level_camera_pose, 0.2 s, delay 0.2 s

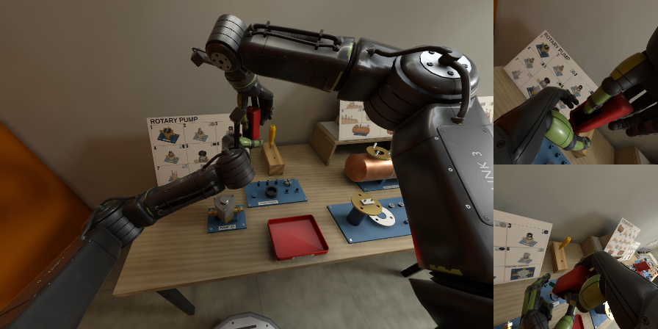R 13 222 455, 1 100 0, 54 -1 84, 36, tips 16 22 124, 22 72 126, 4 73 126, -13 64 121, -28 87 110. L 6 283 456, 58 31 76, 81 -16 -56, 68, tips 15 -4 125, 24 -88 126, 6 -87 125, -10 -40 66, -21 -39 60. Base. Head -8 40. Camera 560, 0 65 76, 100 0 0
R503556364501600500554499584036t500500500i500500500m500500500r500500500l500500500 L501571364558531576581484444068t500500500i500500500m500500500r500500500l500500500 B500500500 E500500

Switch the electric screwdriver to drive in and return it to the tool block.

R503555364501600500554499584020t503538485i499476493m500486495l500502499 L501571364558531576581484444058t500496500i500507500m500508500
